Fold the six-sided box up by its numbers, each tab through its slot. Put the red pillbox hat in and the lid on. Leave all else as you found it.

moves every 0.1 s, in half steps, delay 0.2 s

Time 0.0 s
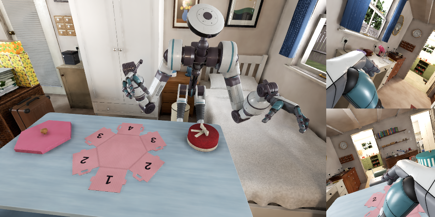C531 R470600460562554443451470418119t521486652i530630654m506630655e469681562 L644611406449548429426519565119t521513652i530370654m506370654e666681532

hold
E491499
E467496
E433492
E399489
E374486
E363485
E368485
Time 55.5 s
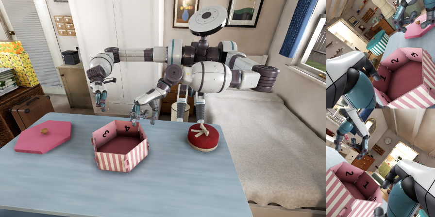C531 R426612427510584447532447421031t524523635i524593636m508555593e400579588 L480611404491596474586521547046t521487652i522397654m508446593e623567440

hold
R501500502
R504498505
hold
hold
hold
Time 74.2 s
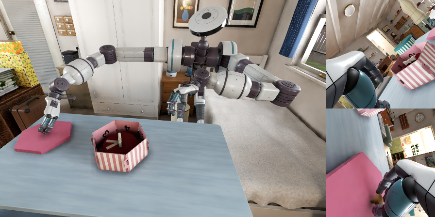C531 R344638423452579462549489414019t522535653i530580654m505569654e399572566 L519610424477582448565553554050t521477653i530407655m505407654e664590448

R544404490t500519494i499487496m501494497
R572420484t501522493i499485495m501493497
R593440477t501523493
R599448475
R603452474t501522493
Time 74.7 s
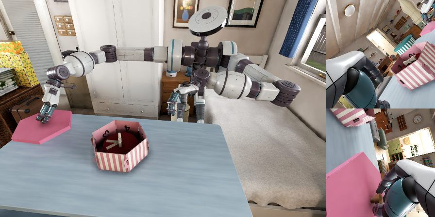C531 R355617421452579462549489414019t522536653i530580654m505569655e399572570 L519610424476582448565553554050t521477653i530407655m505407654e664590448

R607460476
R609470474502500499500
R610482473
R615492472500500500500
R615500472
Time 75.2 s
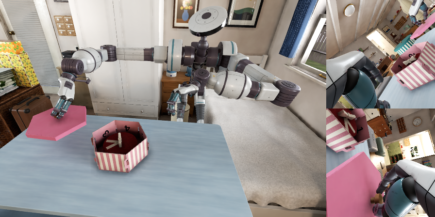C531 R381607415452579463549489413019t522536653i530580654m505569655e399570568 L519610425477582448565553554050t521477653i530407655m505407654e664590448

R613502473e501490467 Le500498500
R613502473
R614504475
R615500472
R613500473
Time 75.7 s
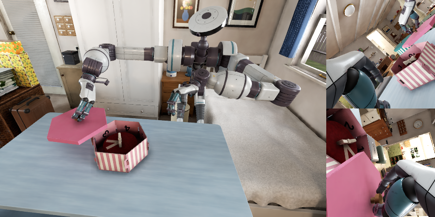C531 R410607408451579463548489413019t522536653i530580654m505569655e399566559 L519610424477582448565553554050t521477653i530407655m505407654e664590448

R613502473e508482441
R613502473e511484436
R613504473
R602500475
R587498479
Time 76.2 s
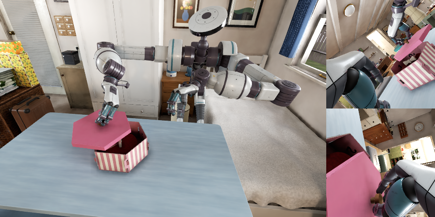C531 R439607401451579463548489413019t522536653i530580654m505569655e402561544 L519610424477582448565553554050t521477653i530407655m505407654e664590448

R559500487
R527500495
Rt500522494i499484495
hold
hold
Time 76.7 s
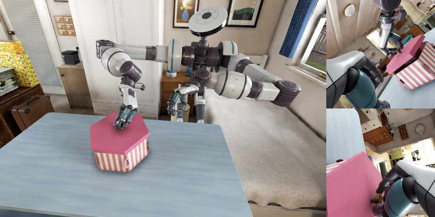C531 R454607397451579463549489413019t522536653i530580654m505569655e404558535 L519610424477582448565553554050t521477653i530407655m505407654e664590448

hold
hold
R500510503494496502500
R498518507488494505500 L500500500
R496528508490494503500
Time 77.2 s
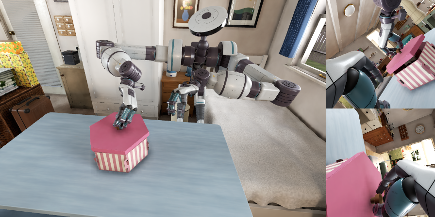C531 R454607397452579463549489413019t522536653i530580654m505569655e404558536 L519610424477582448565553554050t521477653i530407655m505407654e664590448

R498526504
R501528502
R502526499e499514498
R500526500
R498526501
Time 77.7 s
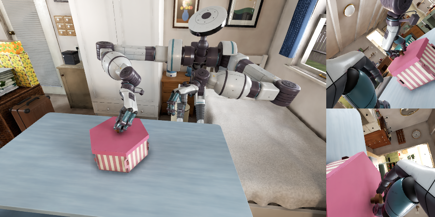C531 R454614398451576457552485416019t522536653i530580654m505569655e403562538 L519610424477582448565553554050t521477653i530407655m505407654e664590448

hold
R500512500
hold
hold
Rt500516495i500488496m501494497
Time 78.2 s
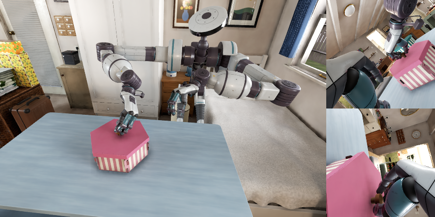C531 R454616398451576456552485416020t521535653i530581654m505570655e403563538 L519610425476582448565553554050t521477653i530407655m505407654e664590448

R498508501t500506499i500496499m500498499
Rt500499500i500501500m500501500
R500504500
R499496498t500499500m500501500
R499486498t500499500i500501500m500501500
R500468500t500497500i500503500m500504500
R495452504t500494500i500507500m500509500
R467456520498498494500t500492500i500509500m501514500
R434474540497496487500t500491500i500510500m501515500
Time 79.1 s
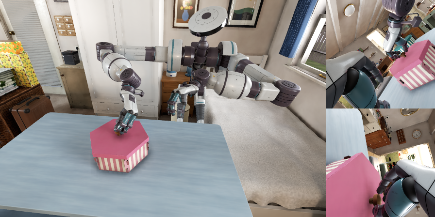C531 R454612398451576457552485416026t521532653i530584655m505573655e403561539 L519610424477582448565553554050t521477653i530407655m505407654e664590448

R399488561497492481500t500490500i500510500m501516500
R384490571496488477500t500490500i500510500m500514500
R384496573497488474500t500494500i500506500
R390502571497488474500t500498500i500502500
R399504566497488474500i500499500
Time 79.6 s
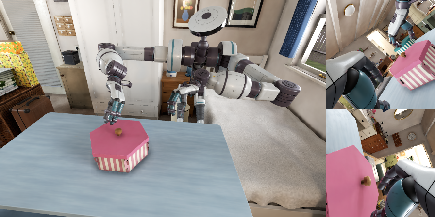C531 R434607410465580452555476420060t521518653i530600655m506596655e399570566 L518610424476582448565553554050t521477653i530407655m505407654e664590448

R401506562495488475500i500498500
R404510560497488474500i500498500
R405512558497486471500
R407512557496486470500i500499500
R415510551496486470500e505522522
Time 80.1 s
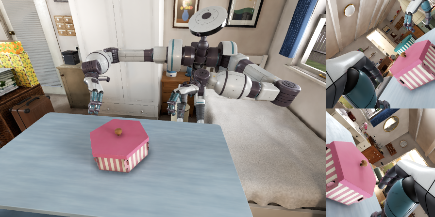C531 R411608427489584447556461427061t521517653i530599655m506599655e400581586 L519610424476582448565553554050t521477653i530407655m505407654e664590448

R424508543495486473500
R449504527497490481500
R476502512
hold
hold
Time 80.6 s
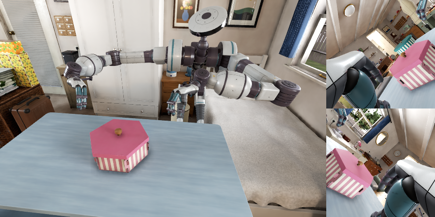C531 R394610437513581443554446435061t521517653i530598655m506599655e401585590 L519610424477582448565553554050t521477653i530407655m505407654e664590448

R502500499
hold
hold
hold
hold
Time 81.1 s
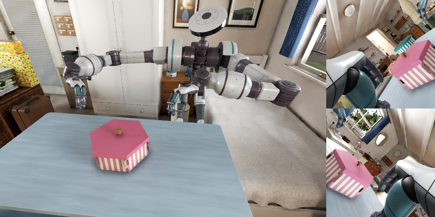C531 R394610437512582444554447434061t521517653i530598655m506599655e401585590 L519610424477582448565553554050t521477653i530407655m505407654e664590448

hold
hold
hold
hold
hold
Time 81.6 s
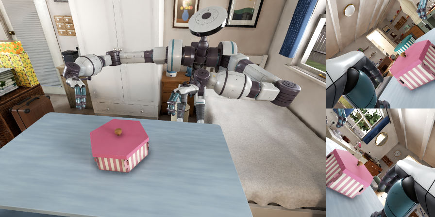C531 R394610437512582444554447434061t521517653i530598655m506599655e401585590 L519610424477582448565553554050t521477653i530407655m505407654e664590448

hold
hold
hold
hold
hold
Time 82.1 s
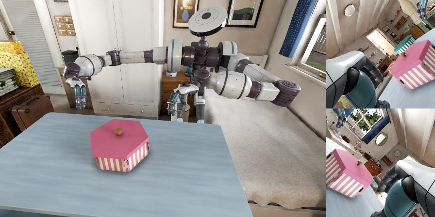C531 R394610437512582444554447434061t521517653i530598655m506599655e401585590 L519610424477582448565553554050t521477653i530407655m505407654e664590448

done
